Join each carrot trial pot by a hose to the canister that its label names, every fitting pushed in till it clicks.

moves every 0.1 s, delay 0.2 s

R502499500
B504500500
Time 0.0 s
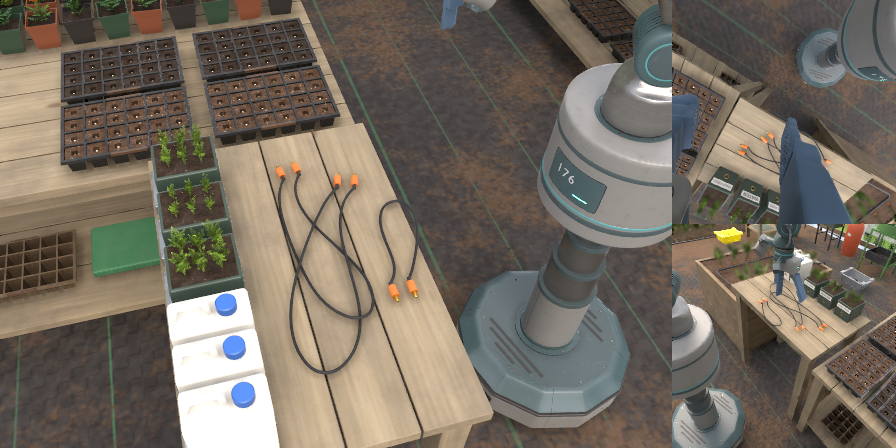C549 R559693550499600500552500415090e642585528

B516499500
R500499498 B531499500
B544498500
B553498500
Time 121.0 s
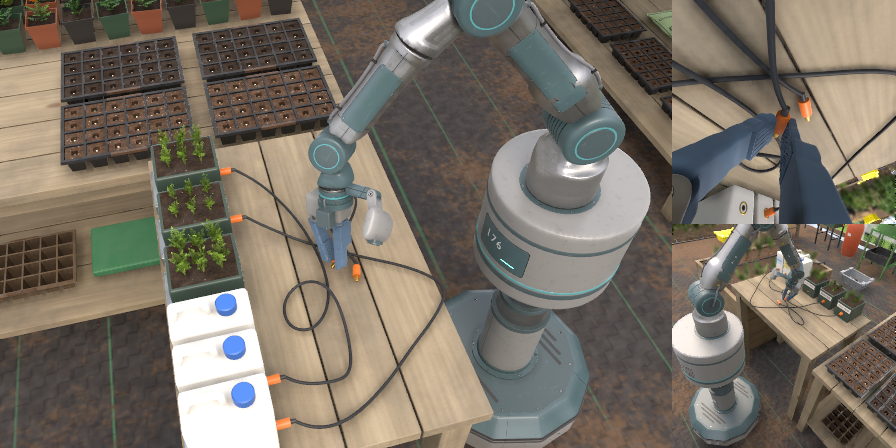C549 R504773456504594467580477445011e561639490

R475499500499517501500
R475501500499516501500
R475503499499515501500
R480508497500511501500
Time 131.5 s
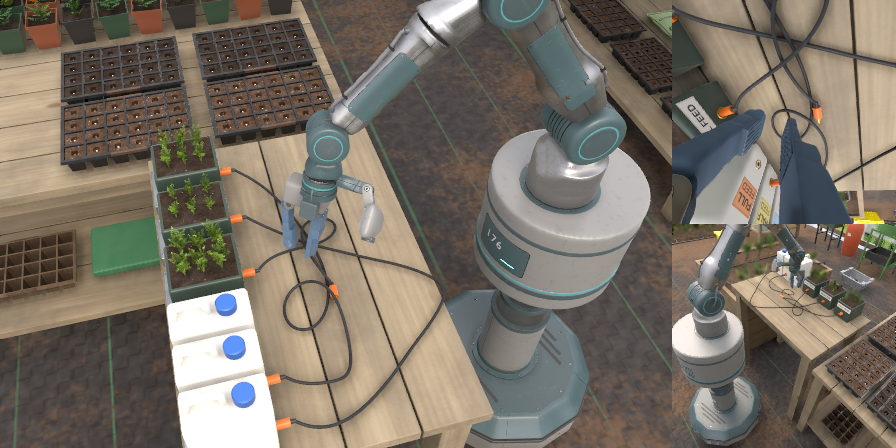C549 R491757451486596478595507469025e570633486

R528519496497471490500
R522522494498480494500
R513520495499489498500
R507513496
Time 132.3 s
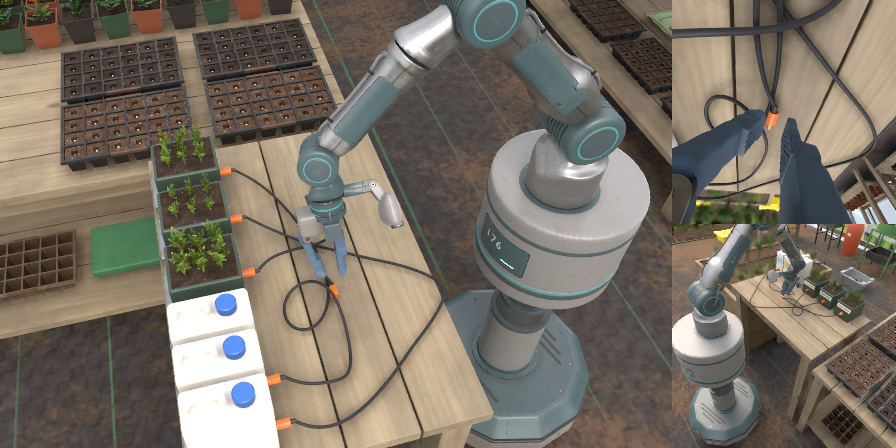C549 R505770449513596475598491519025e561640484

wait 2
R500501502501500501497
R500504504502500501500
R500507506503501502500
R500508506504501502500
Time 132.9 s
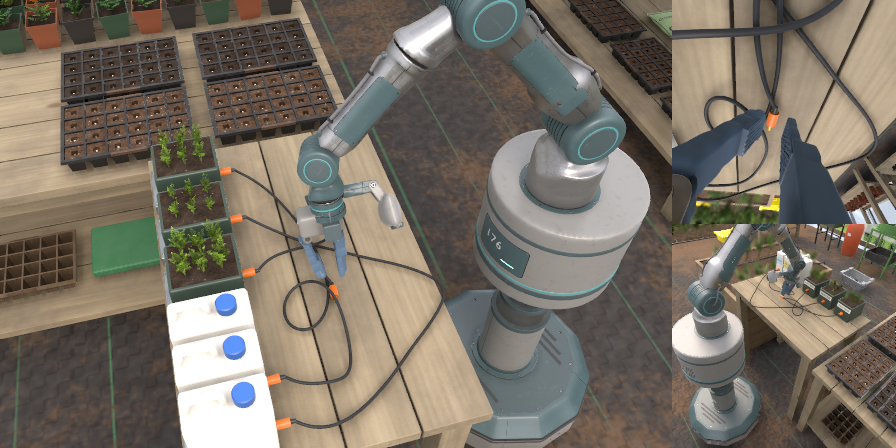C549 R504771449513596476598492519024e561641483

R500508503503500502500
R499509500503500501500
R500509497
R500508495502500500500
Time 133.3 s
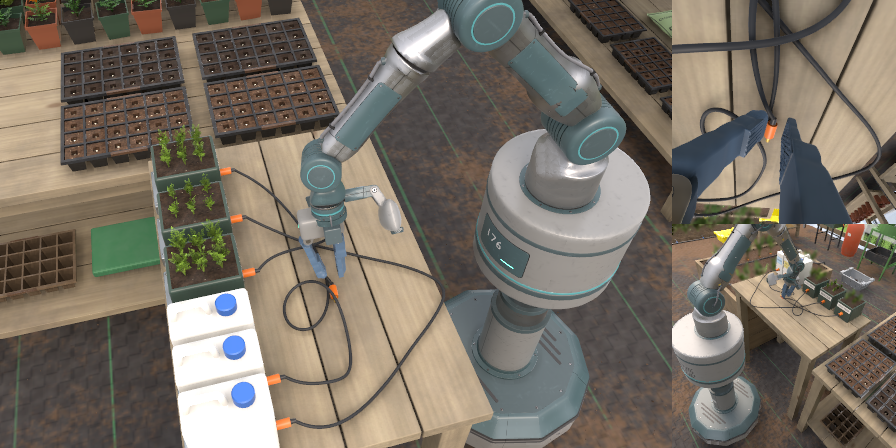C549 R504774451510597480598493518022e560642483

R501506494
R502506493501500501500
R502505494501500501500
R502503495
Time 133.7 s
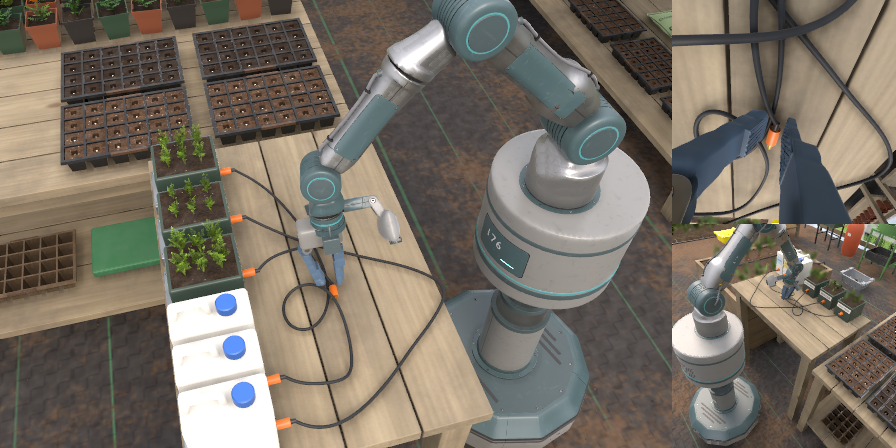C549 R504779449510598483598493518022e558645480

R503501498500499500500
R505499500
R507499501499499500500
R509499501499498500500
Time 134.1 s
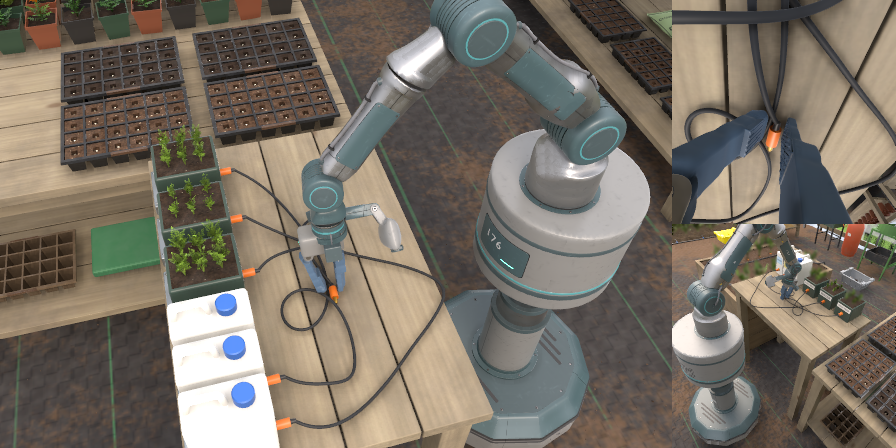C549 R504780447510598484598493518022e558645479

R510498502498497500500
R511498502498497499500
R512498502498496496500
R512498501497495493500
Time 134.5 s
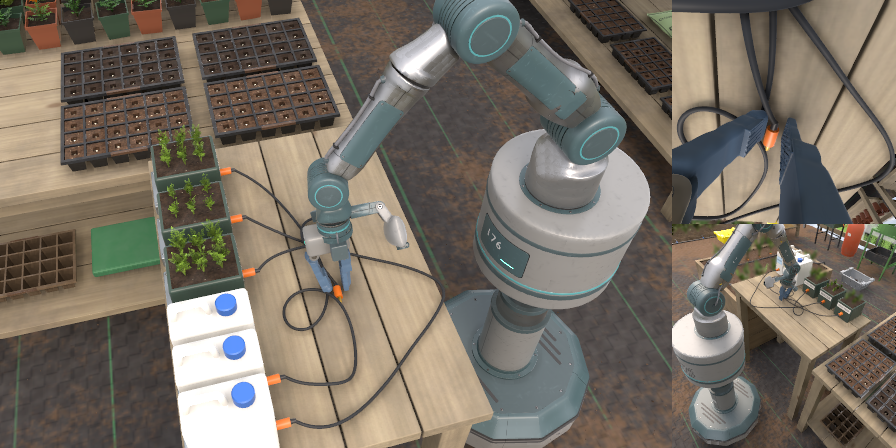C549 R507780448510598482598493521022e559644479

R510498502498495493500
R507499502498497495500
hold
R502498500500499499500
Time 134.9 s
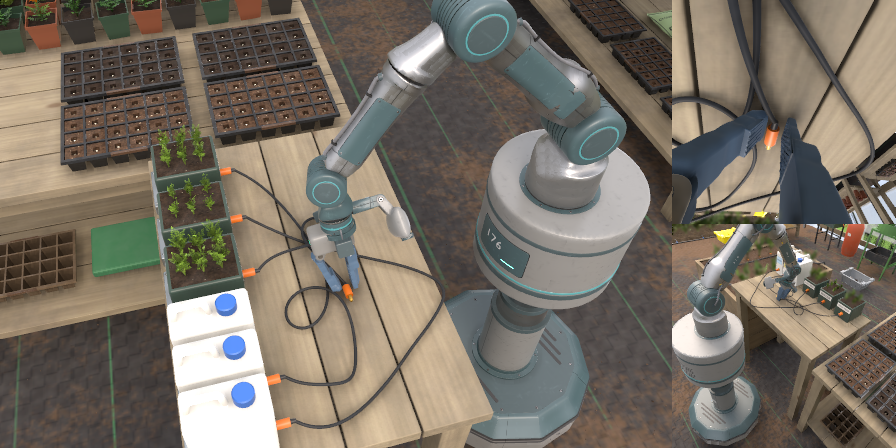C549 R512780449520596480595486529022e557645481

R502498500
hold
R501499500
hold
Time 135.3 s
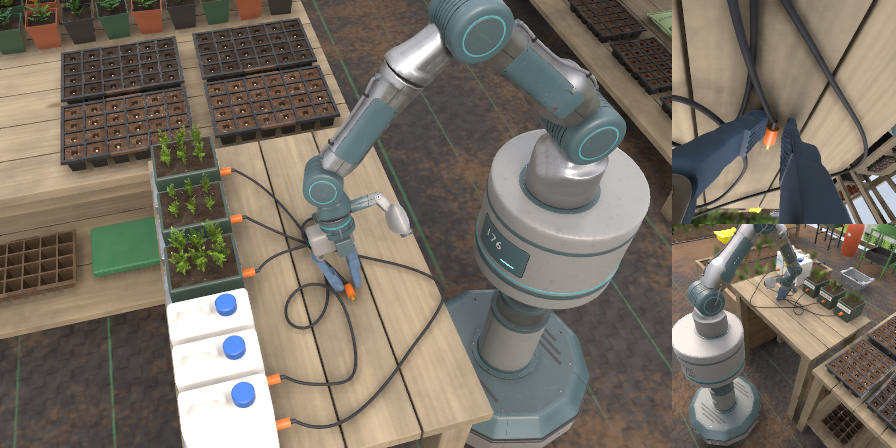C549 R513780449522595480594484530022e557645481

R501499499500500499497
R501499498500500496497
R501499496501500494497
R501499495501500493500
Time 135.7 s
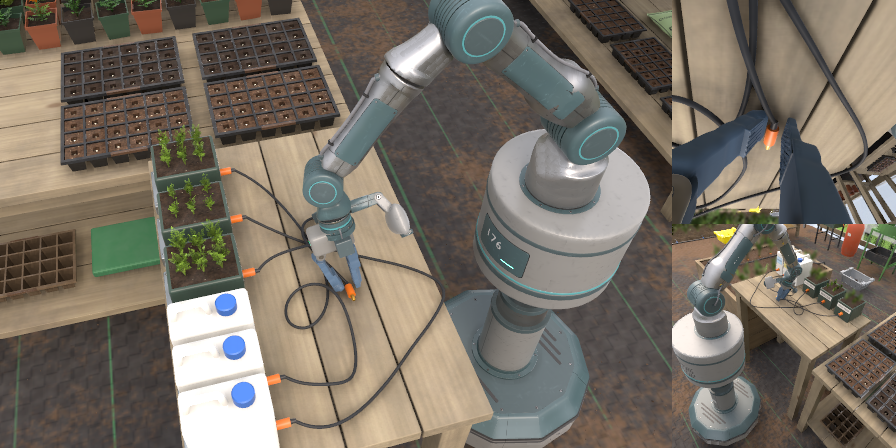C549 R513780449524595480594483530021e556646480

R501499495501500492500
R501499496501500493500
R501499497500500495500
R501501499500500498497
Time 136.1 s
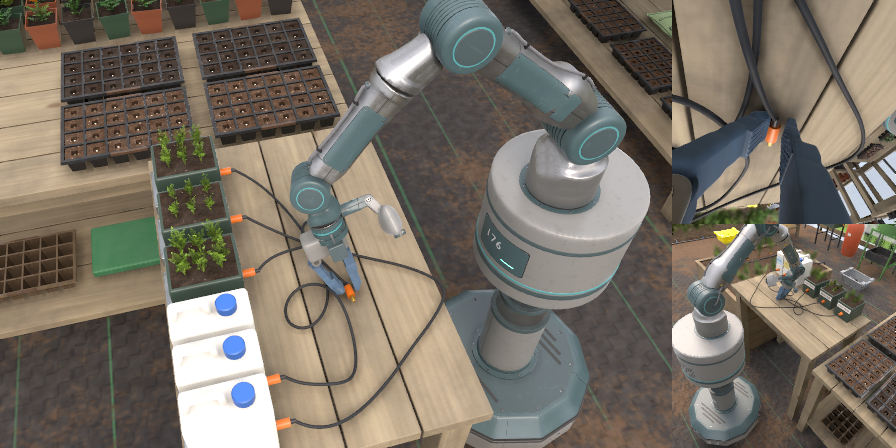C549 R513780447533592481592473530019e553650479

R501502500
hold
hold
R502500500500500500484
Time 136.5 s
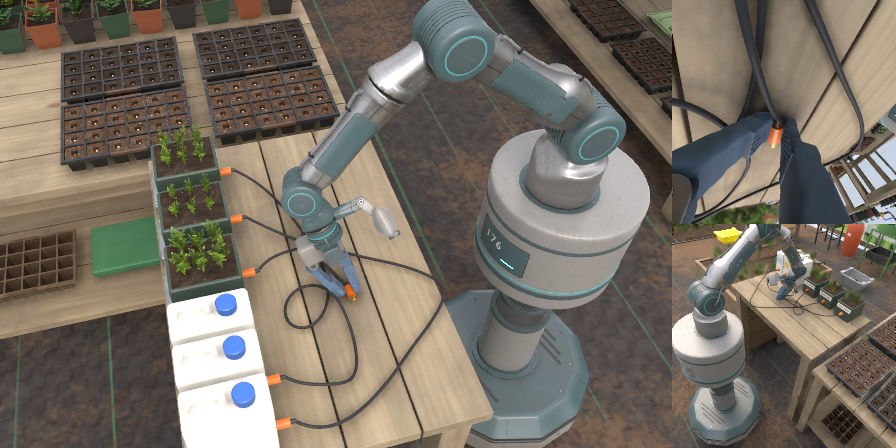C549 R512781446537591481590469529016e551652478

hold
hold
hold
hold
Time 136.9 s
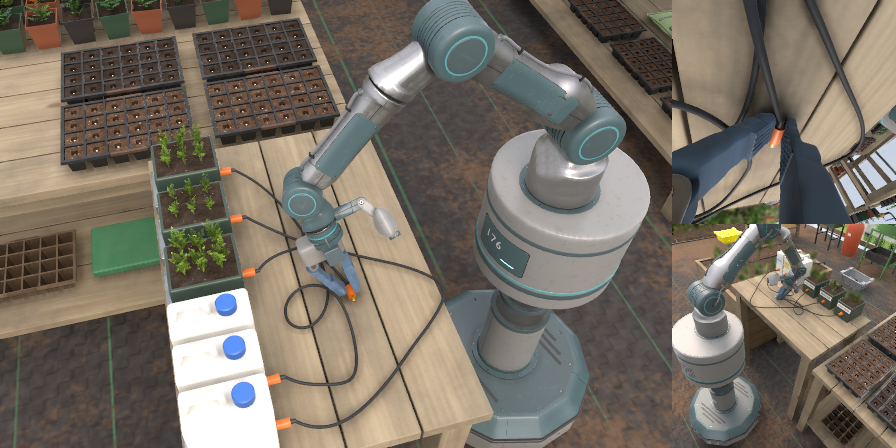C549 R512781446537591481591469529012e551652478

hold
R501496500
R501492500
R501483500500502500500
R501474500501504501500
